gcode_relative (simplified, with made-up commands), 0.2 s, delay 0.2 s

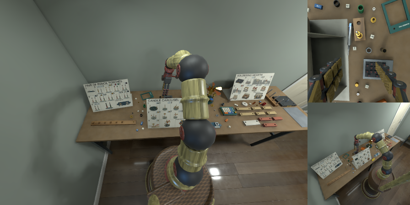R 642 -176 237, -4 12 -99, 95 -29 -8, 74. Base. Camera 50 161 937, 57 -22 -79, -36 -93 0

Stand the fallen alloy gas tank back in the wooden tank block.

G91 G1 X-7.0 Y17.6 Z-19.5 A0.4 B0.2 C-1.2 S50.4
